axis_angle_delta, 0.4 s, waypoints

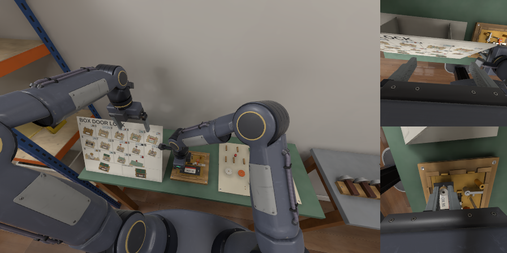R 372 101 925, 0 0 -100, 100 0 0, 17. L 404 300 1152, 0 0 -100, 0 -100 0, 110. Base. Camera 51 13 1589, 66 10 -74, 14 -99 0

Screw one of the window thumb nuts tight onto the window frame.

right position: 0.0 0.0 -0.3; gripper: 0.9
left position: 0.0 0.0 0.0; rotation: 0.67 -0.74 0.07 0.1
base: 0.0 0.0 0.0
